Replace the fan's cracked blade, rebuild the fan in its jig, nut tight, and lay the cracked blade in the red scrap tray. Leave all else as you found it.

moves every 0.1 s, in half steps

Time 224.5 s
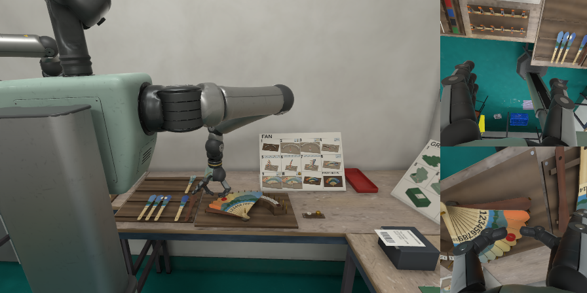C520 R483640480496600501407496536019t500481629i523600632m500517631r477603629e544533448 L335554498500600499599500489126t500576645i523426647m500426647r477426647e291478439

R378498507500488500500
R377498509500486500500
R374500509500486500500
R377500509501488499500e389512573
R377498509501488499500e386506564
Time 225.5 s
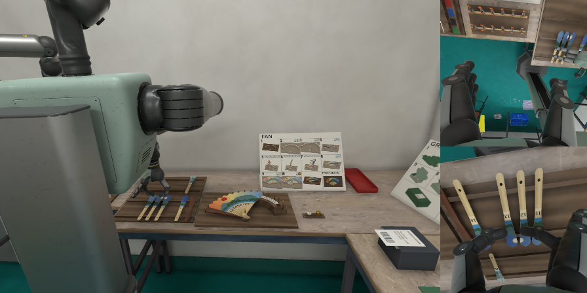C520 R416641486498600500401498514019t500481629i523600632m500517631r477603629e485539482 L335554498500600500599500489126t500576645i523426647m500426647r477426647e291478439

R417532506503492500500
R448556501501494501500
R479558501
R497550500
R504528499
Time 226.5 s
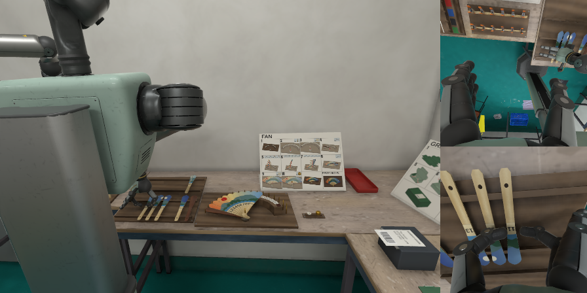C520 R403655487498600500400498509019t500481629i523600632m500517631r477603629e471549481 L335554498500600499599500489126t500576645i523426647m500426647r477426647e291478439

R508510500
R507512499
R504508499
R501504499
hold
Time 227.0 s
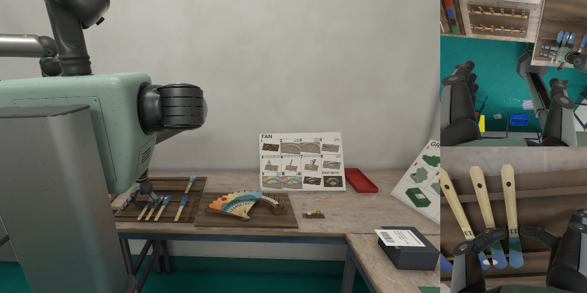C520 R404657487498600500400498509019t500481629i523600632m500517631r477603629e471550480 L335554498500600499599500489126t500576645i523426647m500426647r477426647e291478439

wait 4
R506498497
hold
hold
hold
Rt500504500i500503497m500496500
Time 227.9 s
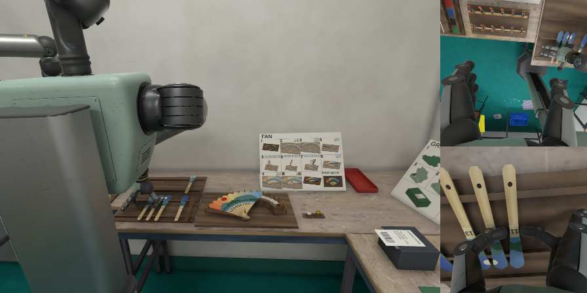C520 R404657487498600500400498509019t500481629i523600632m500517631r477603629e471550480 L335554498500600499599500489126t500576645i523426647m500426647r477426647e291478439

Rt500505500m500495500
Rt500505500m500495500
Rt500504500m500495500
Rt500503500m500495500
Rt500499500m500499500
Rt500501498i500502498m500496497r500497502
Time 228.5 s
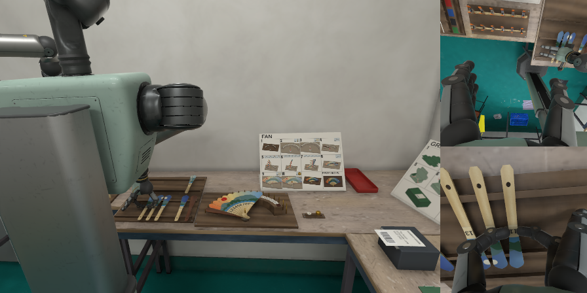C520 R404657487498600500400498509009t500485630i523599632m500512631r477603629e471550480 L335554498500600500599500489126t500576645i523426647m500426647r477426647e291478439

Ri500499500r500494505
R501488499t500503498i500498501m500496498r500494505
R500466497i500499501r500495504
R506440497i500501499r500494504e510460510
R516422496500502500500i500502499r500494504
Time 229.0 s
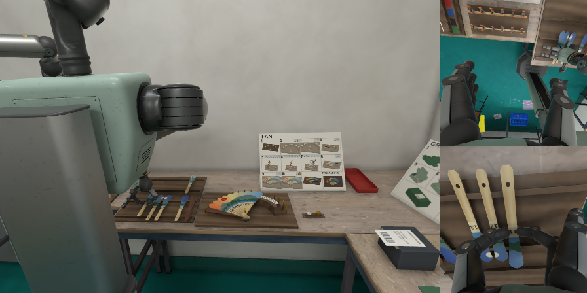C520 R404652487498600500400498509009t500485629i523594637m500512631r477596634e473546482 L335554498500600499599500489126t500576645i523426647m500426647r477426647e291478439

R542430492500506500500
R582456489500512500500
R612482488500516500500r500497502
R623496485499516501500e615490480
R625500484499516501500e616490470
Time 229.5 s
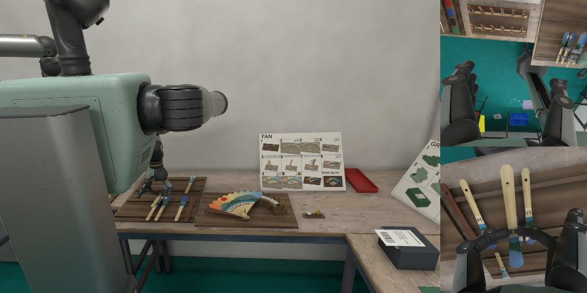C520 R424640485497600501402497518009t500485629i523594637m500512631r477590638e497539480 L335554498500600499599500489126t500576645i523426647m500426647r477426647e291478439

R620498485500516500500e613490461
R620498485500516500500e612490451
R623500485500518500500e611488441
R620500485500518500500e604488434
R622500484500516500500e598488426
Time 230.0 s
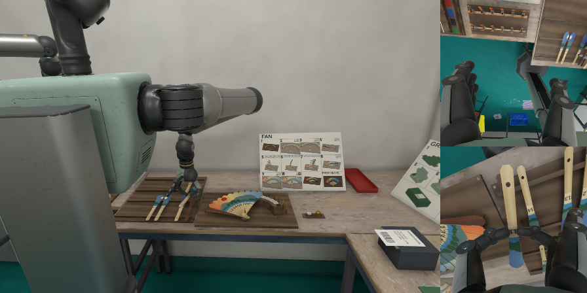C520 R460640482497600502406496535009t500485629i523594637m500512631r477589639e527536465 L335554498500600500599500489126t500576645i523426647m500426647r477426647e291478439

R622498487500516500500e591490419
R623498485500516500500e588486410
R620500485500516503500e574488407
R620500485501516501500e567490403
R620498485500516500500e556492406
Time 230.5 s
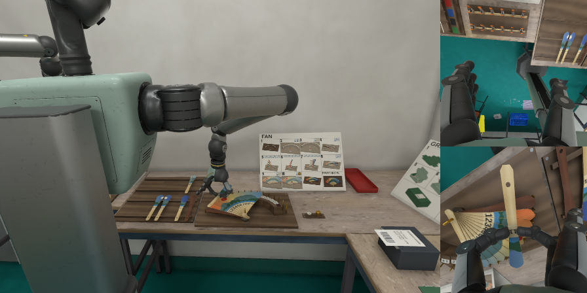C520 R493640478496600502413495548009t500485629i523594637m500512631r477589639e549532440 L335554498500600500599500489126t500576645i523426647m500426647r477426647e291478439

R622498487500518500500e545490411
R622498487500518500500
R618498485500516500500
R596506487500512500500
R561520493501508499500
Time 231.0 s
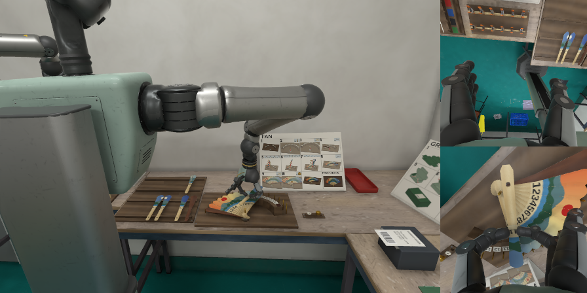C520 R524641475496600503421495561009t500485629i523594637m500512631r477589639e558531418 L335554498500600500599500489126t500576645i523426647m500426647r477426647e291478439

R531524497501506499500
R510512499
hold
hold
hold
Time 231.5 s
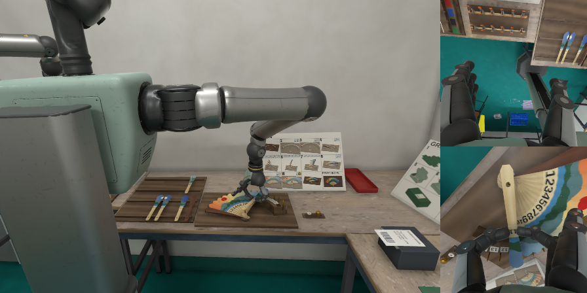C520 R528644475496600503422495563009t500485629i523594637m500512631r477589639e559532416 L335554498500600499599500489126t500576645i523426647m500426647r477426647e291478439

hold
hold
hold
hold
R496498499
hold
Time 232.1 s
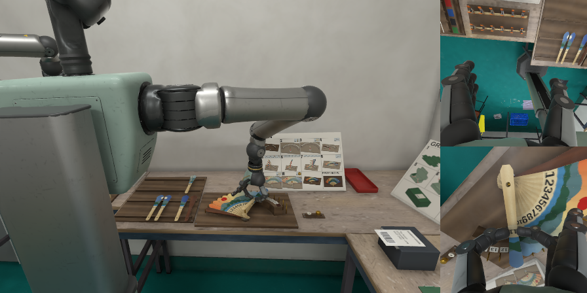C520 R527644475496600503422495563009t500485629i523594637m500512631r477589639e558532416 L335554498500600499599500489126t500576645i523426647m500426647r477426647e291478439

hold
hold
R499504499
R499508499
R499510499
R499512499
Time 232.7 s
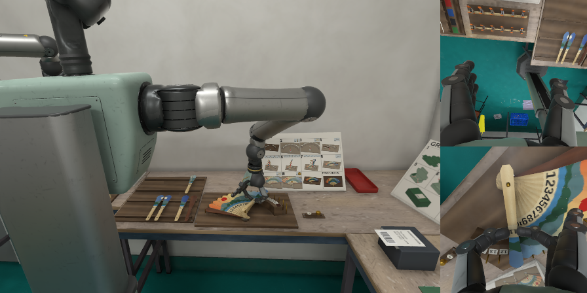C520 R527646475496600503422495563009t500485629i523594637m500512631r477589639e558532417 L335554498500600500599500489126t500576645i523426647m500426647r477426647e291478439

R500516500
R501518499
R500516497
R499512499
R499506499
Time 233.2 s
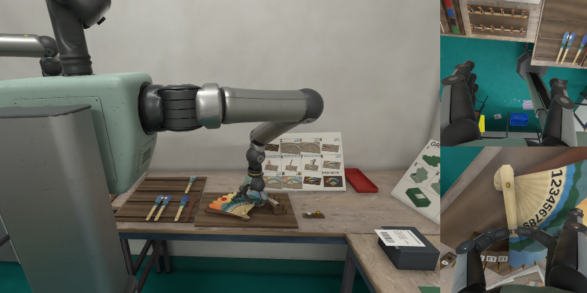C520 R527650475496600503422495563009t500485629i523594637m500512631r477589639e558534419 L335554498500600499599500489126t500576645i523426647m500426647r477426647e291478439

hold
hold
Rt500501500i500501500m500497499
Rt500500499m500499500
Rt500499500m500501500
Ri500500501
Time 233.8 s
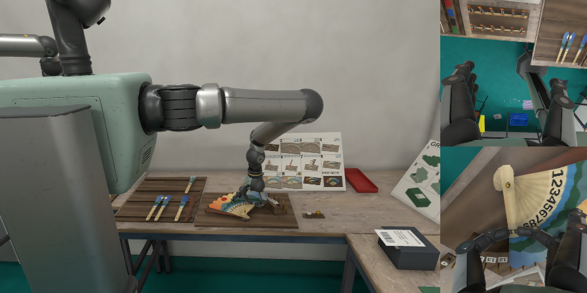C520 R527651475496600503422495563009t500485629i523594637m500512631r477589639e558534419 L335554498500600500599500489126t500576645i523426647m500426647r477426647e291478439

Rt500498500i500500501m500502500
Rt500498500i500499501m500503500
Rt500496500m500506500
Rt500497500m500505500
Rm500503500
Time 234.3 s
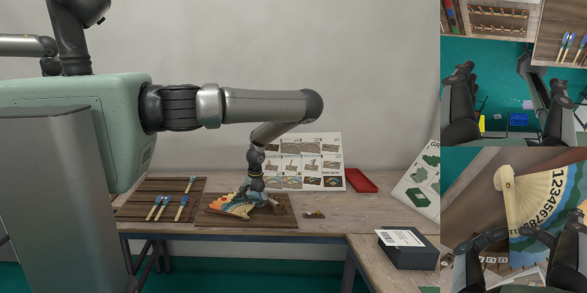C520 R527651475496600503422495563018t500481629i523593637m500517631r477589639e558534419 L335554498500600499599500489126t500576645i523426647m500426647r477426647e291478439

Ri500504497r500506496
Ri500506495r500509494
Rr500509493
Ri500504496r500508494
hold
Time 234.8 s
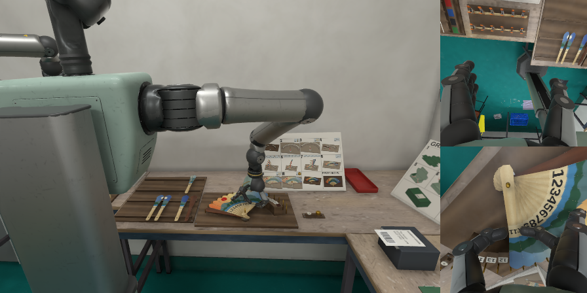C520 R527651475496600503422495563020t500480629i523596635m500518631r477600631e558534419 L335554498500600499599500489126t500576645i523426647m500426647r477426647e291478439

Ri500507494r500504497
R499488499i500508493
R499468499i500507494
R477454500500496500500i500502498
R445450504500492500500i500501499e496482521
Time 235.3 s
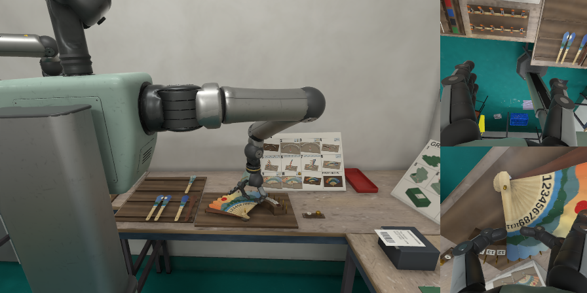C520 R524644475496600504421495561020t500480629i523602630m500518631r477602629e558533418 L336554498500600500599500489126t500576645i523426647m500426647r477426647e291478439

R414462506500488500500
R394482512499484499500
R383496512499482499500
R381500510499482499500
R383498509500484500500e447508594
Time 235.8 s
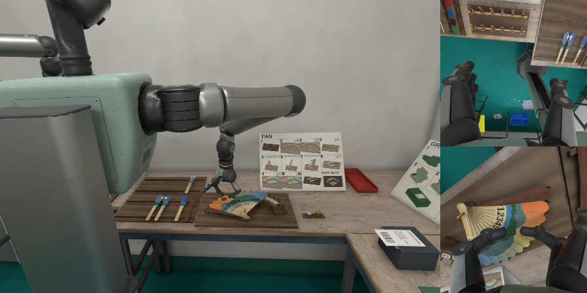C520 R495641479497600502413496549020t500480629i523603629m500518631r477603629e551533436 L335554498500600499599500489126t500576645i523426647m500426647r477426647e291478439

R383498509500484500500e438504597
R381498508500482500500e427508597
R383500509499482499500e420514593
R384498510500482500500e413510586
R383498512500484500500
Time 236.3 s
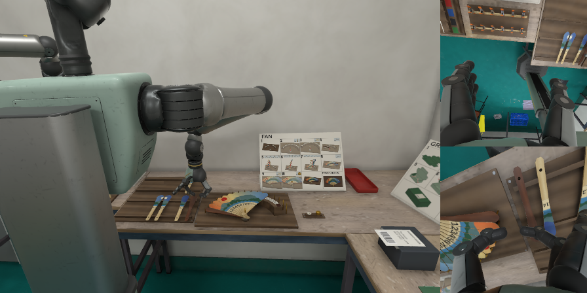C520 R463641481497600501406497534020t500480629i523603629m500518631r477603629e531535461 L335554498500600500599500489126t500576645i523426647m500426647r477426647e291478439

R384498510500484500500
R383500509500482500500
R383498509500482500500
R384498508500482500500e386506547
R385500509501484499500
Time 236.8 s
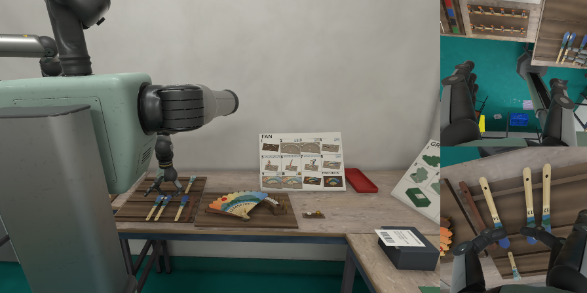C520 R431641484497600500402497518020t500480629i523603629m500518631r477603629e503538478 L335554498500600499599500489126t500576645i523426647m500426647r477426647e291478439

R390506510501484499500
R409524508500486500500
R442548504500490500500
R472558500
R492554500501498501500
